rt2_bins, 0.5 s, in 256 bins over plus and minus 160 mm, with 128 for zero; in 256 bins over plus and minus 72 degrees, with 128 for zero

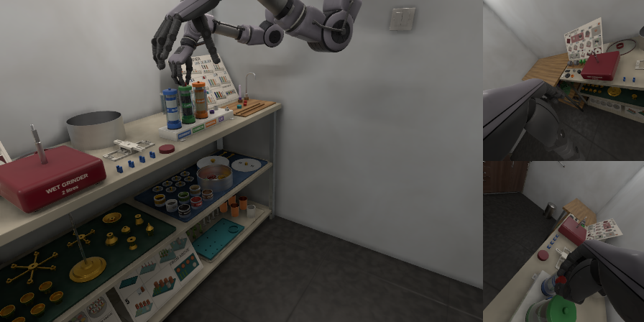R 475 -284 1043, -1 0 -100, 82 57 -1, 12, tips 15 34 124, 22 60 125, 5 61 124, -12 43 55, -28 40 51. L 553 285 1184, 0 0 -100, -100 0 0, 96, tips 15 12 123, 26 -105 124, 5 -106 125, -16 -106 122, -40 -102 103. Base. Camera 672 936 1252, -30 -85 -42, -94 35 -3

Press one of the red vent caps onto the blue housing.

0 171 130 130 128 128 128 255 128 130 127 127 126 128 128 126 128 128 128 128 128 128 128 128 128 128 128 128 128 0 128 128 128 128 128 128 128 128 128 128 128 128 128 128 128 128 128 128
